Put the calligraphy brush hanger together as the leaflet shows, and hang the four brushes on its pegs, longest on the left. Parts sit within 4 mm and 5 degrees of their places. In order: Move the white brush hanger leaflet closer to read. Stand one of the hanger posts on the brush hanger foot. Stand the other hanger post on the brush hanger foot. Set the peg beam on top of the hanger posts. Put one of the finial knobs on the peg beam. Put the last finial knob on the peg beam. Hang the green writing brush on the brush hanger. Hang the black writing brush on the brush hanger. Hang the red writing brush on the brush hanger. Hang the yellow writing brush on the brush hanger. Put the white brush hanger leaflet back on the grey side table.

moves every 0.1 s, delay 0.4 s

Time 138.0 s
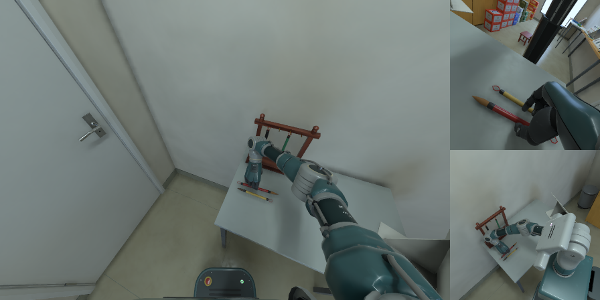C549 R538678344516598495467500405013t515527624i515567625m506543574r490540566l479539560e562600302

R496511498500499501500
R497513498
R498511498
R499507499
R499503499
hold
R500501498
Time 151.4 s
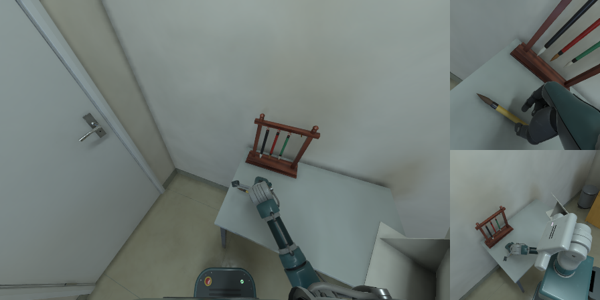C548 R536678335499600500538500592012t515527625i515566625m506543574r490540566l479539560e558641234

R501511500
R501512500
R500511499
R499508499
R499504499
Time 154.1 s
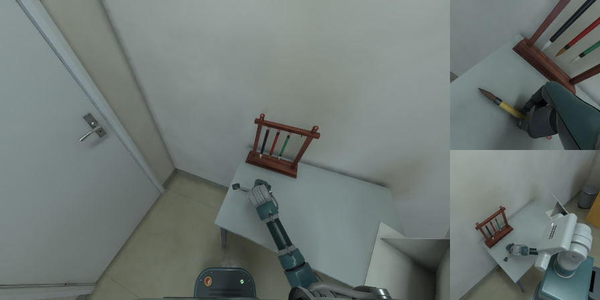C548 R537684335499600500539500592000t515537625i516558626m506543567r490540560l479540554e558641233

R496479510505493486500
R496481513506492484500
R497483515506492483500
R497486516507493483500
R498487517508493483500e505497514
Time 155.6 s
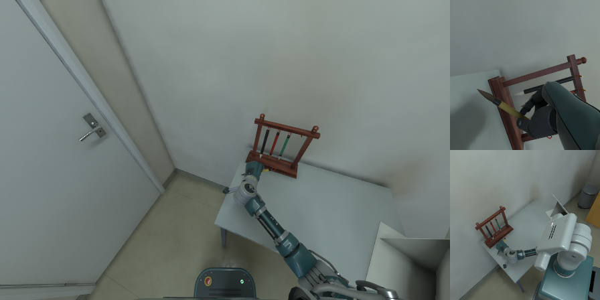C548 R539662356558571541489457590000t515537625i516558626m506544565r490542558l478541552e565637247

R510492508509488487500
R512491507509488487500e527486503
R514491505508488487500
R516490504508487487500
R517489502507486487500
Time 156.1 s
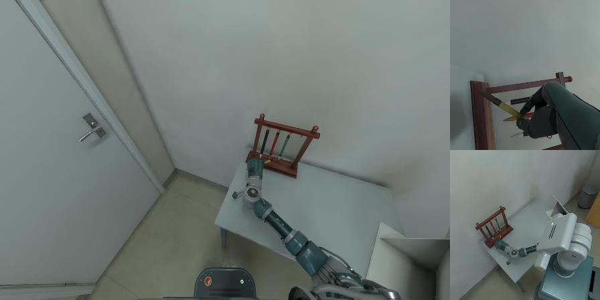C548 R544657363563546563461449577000t515537625i516558626m506544565r490542558l478541552e575633248

R518488500506487486500
R520486497505487486500
R521485494504486487500
R524484492503486486500
R525483490501486486500
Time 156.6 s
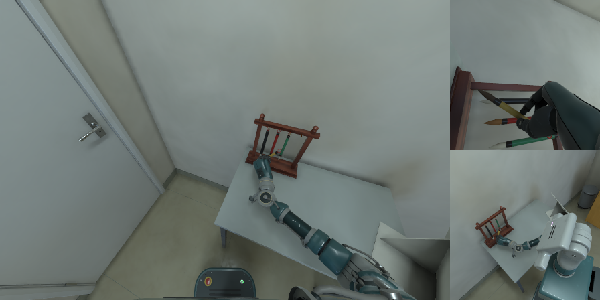C548 R552651367554522581433453557000t515537625i516558626m506544565r490542558l478541552e590623248

R526481488500487485500
R527480487499488485500
R527481487498489485500
R526483490498490486500
R522488496499491488500
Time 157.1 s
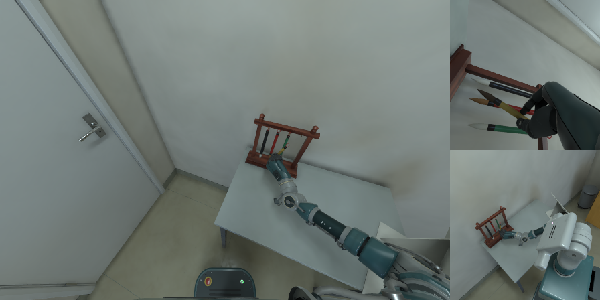C548 R563642364535505593411470535000t515537625i516558626m506544565r490542558l478541552e608604246

R517493503499493490500
R510498508500496493500
R505500509
R501501505501499499500
hold
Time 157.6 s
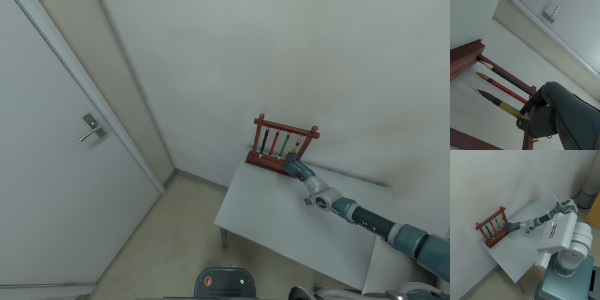C548 R576635360518501598402495518000t515537625i516558626m506544565r490542558l478541552e618586245

hold
hold
hold
R501499501499498500500
R502500502498496501500
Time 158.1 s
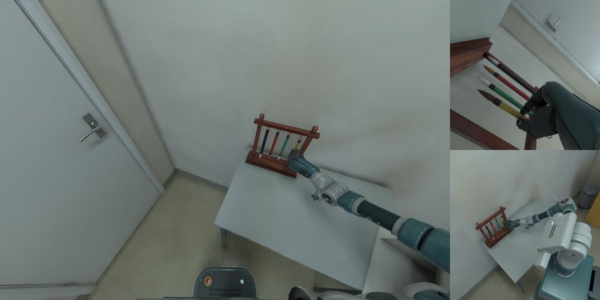C548 R578635363515499599401499515000t515537625i516558626m506544565r490542558l478541552e617586246

R504500505498496501500
R504501506498497500500t502509497
R503501508499498500500
R502502508
R502503507
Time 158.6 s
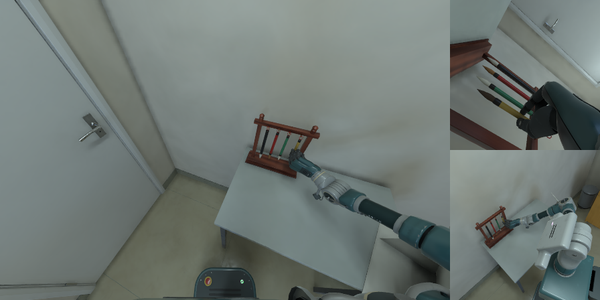C548 R579635364511501599401498511000t515537625i516558626m506544565r490542558l478541552e617585248

R501503505
R501502502
R499503500
R499502499
hold
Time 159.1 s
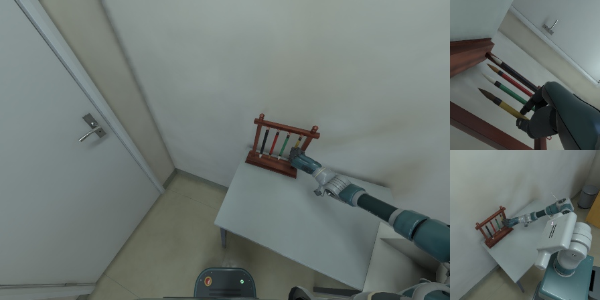C549 R581637368510502600400498510000t515536625i516557626m506544565r490542558l478541552e616587251

hold
R499497499
R499496498
R498496498
R498499497
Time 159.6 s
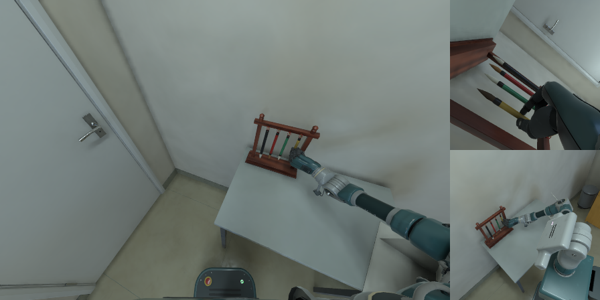C549 R581638369510502600400498510000t515536625i516557626m506544565r490542558l478541552e616588252

R498500498
R499502499
R499501499
hold
hold
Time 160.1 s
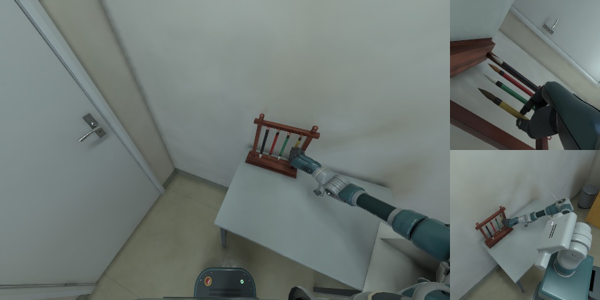C548 R581637368510502599400498510000t515536625i516557626m506544565r490542558l478541552e616587251

hold
Rt501507498i501492497
Rt500502499i500497499
R499500499t500499500i500501500
Rt500499500i500502500
Rt500499500i499502500
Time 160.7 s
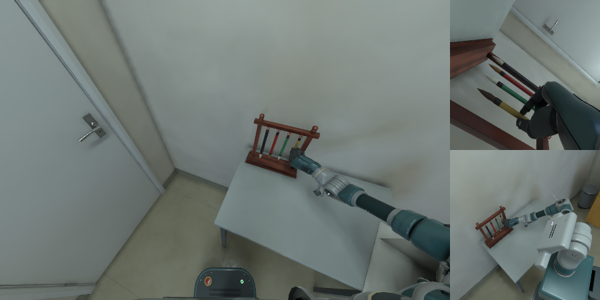C548 R581638368510502600400498510000t515536625i516557626m506544565r490542558l478541552e616587251

Rt500498500i499503500
Rt500495500i499506500m500500501r500500501l500499501
Rt500494499i499507499m500501503r500498503l500500503
Ri499504499m500501504r500497504l500498505
Rt500498500m500499506r500499505
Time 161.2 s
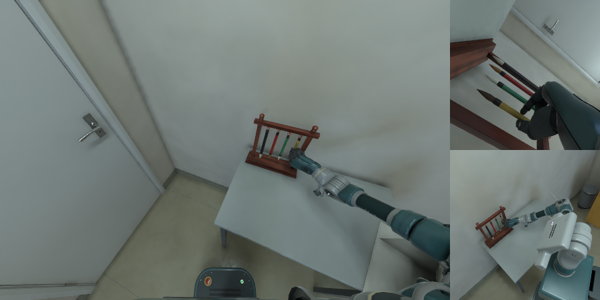C548 R581638368510502600400498510003t515534625i515560626m507544565r490542558l478541552e616587251

Rr500500504l500500502
Rm500500502r500501503l501500502
Ri500499500m500500502r500500502
Rm500500502r500500502l501499502
Rm499499503
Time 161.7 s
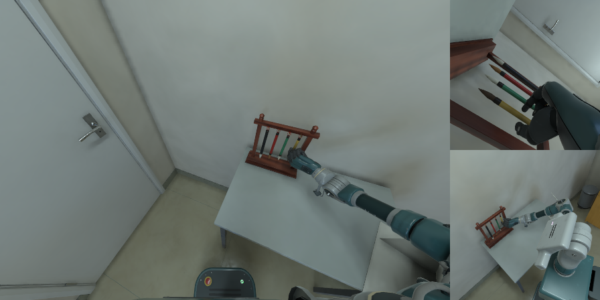C548 R581638368510502600400498510011t515528624i515565625m507544571r490540563l478539557e616587251

R498499498
R498499491
R497498484
R496497477499501500500
R495494475497503500500
R494489478495507500500
R492483484494511501500
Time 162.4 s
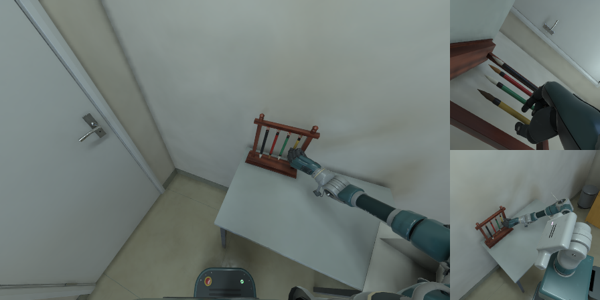C549 R581638366510502599400498510010t515529625i515565625m506543574r490540566l479539559e617586249

R491482490494512500500
R491481495494512500500
R492481498494511500500e502495493
R494481499493511500500e501496496
R495481500493510499500e502493499
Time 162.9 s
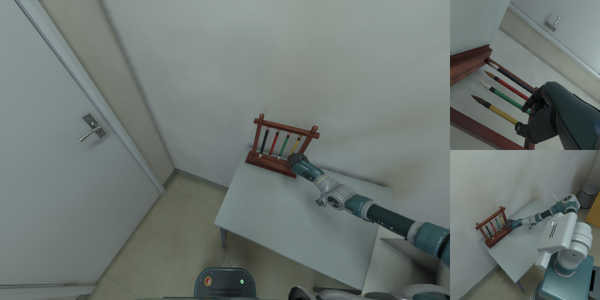C548 R579633356521510597402498521010t515529625i515565625m506543574r490540566l479539559e620579241

R495480501493509499500
R496479503491509499500
R498478505490509499500
R499477506489509499500
R501475508487507500500
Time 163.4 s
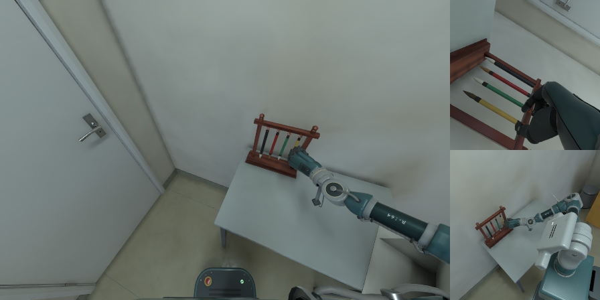C548 R577624356539522590408502539010t515529625i515565625m506543574r490540566l479539559e621575240

R502473509485505500500
R505472511484503501500
R507471513484501502500
R510471515484498504500
R513471516484494506500
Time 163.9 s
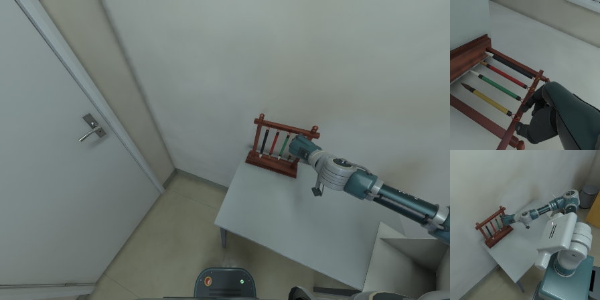C548 R577612359550538578414512550010t515529625i515565625m506543574r490540566l479539559e621571246

R514473516485492508500
R514476514487490508500
R513481512490490508500
R511485509492491508500
R508489506494494507500
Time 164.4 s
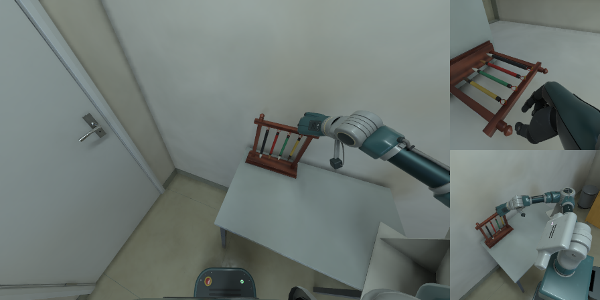C549 R582598366545561566411521541010t515529625i515565625m506543574r490540566l479539559e620568255

R504493503496496504500
R501497501497498502500
hold
hold
hold
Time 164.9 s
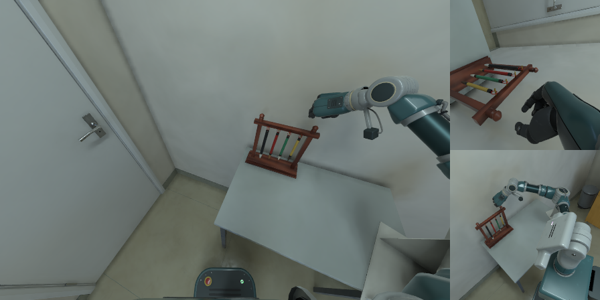C549 R588590372526575560404514525010t515529625i515565625m506543574r490540566l479539559e617568262

B498500498
B490498491
B478496479
B465494467
B454493456
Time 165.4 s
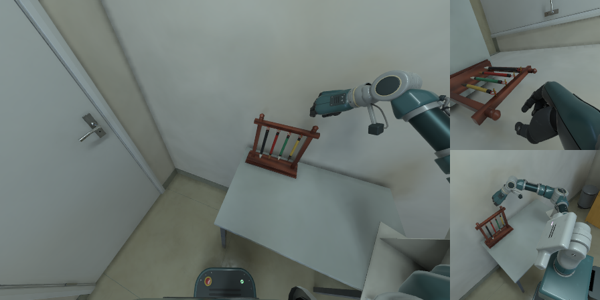C549 R588590372525577559404513523010t515529625i515565625m506543574r490540566l479539559e617568263

B445492448
B439491442
B436491439
B435491438
B437491440
